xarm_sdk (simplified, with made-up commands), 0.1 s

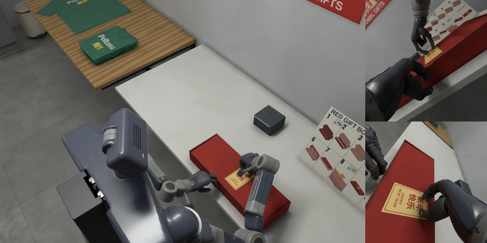R 543 -25 88, 1 2 -100, 26 97 2, 26, tips 15 26 124, 24 67 125, 6 68 125, -10 40 66, -21 39 60. L 384 30 48, 49 -4 -87, -87 7 -50, 20, tips 16 -29 124, 23 -64 125, 6 -63 125, -10 -40 66, -22 -39 60. Base. Camera -102 -600 1382, 34 58 -74, 81 -58 -7
right.set_servo_cartesian([543.1, -24.6, 88.4, 178.6, 0.1, 165.1])
right.set_gripper_position(231)
right.move_thumb(14.6, 26.4, 124.5)
right.move_index(23.6, 67.4, 125.2)
right.move_middle(6.3, 67.6, 125.1)
right.move_ring(-9.9, 40.0, 66.3)
right.move_little(-21.4, 39.1, 59.8)
left.set_servo_cartesian([383.7, 30.2, 48.5, -150.3, -0.1, -94.6])
left.set_gripper_position(174)
left.move_thumb(15.5, -29.2, 124.1)
left.move_index(23.4, -64.3, 125.3)
left.move_middle(6.3, -63.3, 125.2)
left.move_ring(-9.8, -40.3, 65.9)
left.move_little(-21.6, -38.6, 59.8)
base.move(0.0, 0.0, 0.0)

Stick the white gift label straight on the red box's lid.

right.set_servo_cartesian([534.0, -25.6, 83.7, 178.4, 0.0, 165.1])
right.set_gripper_position(237)
right.move_thumb(12.6, 26.1, 124.7)
right.move_index(24.0, 67.6, 125.7)
right.move_middle(6.2, 67.8, 125.4)
right.move_ring(-10.0, 40.0, 65.5)
right.move_little(-21.1, 39.1, 59.9)
left.set_servo_cartesian([384.8, 30.2, 48.4, -150.4, -0.2, -94.6])
left.set_gripper_position(178)
left.move_thumb(15.4, -29.3, 124.1)
left.move_middle(6.3, -65.1, 125.8)
left.move_ring(-9.9, -40.4, 65.8)
left.move_little(-21.1, -38.6, 59.3)
base.move(0.0, 0.1, 0.0)
